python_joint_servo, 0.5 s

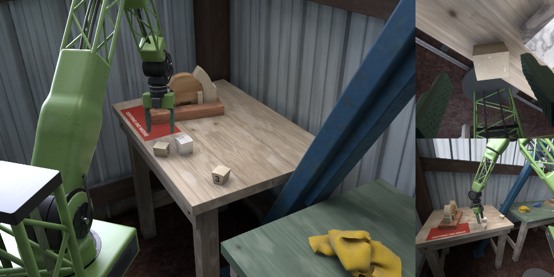R joints -5 39 116 -3 37 -3, 717 45 91, -21 -5 -98, 17 -98 1, 78. Torso joints 642. Base. Camera -512 -571 815, 82 29 -49, 31 -95 -4
arm.servo_j([-0.079, 0.689, 2.019, -0.049, 0.648, -0.051])
arm.gripper.move(0.078)
torso.move(0.642)
base.move(0.000, 0.000, 0.000)

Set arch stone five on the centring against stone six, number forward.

arm.servo_j([-0.051, 0.694, 2.097, 0.008, 0.530, 0.013])
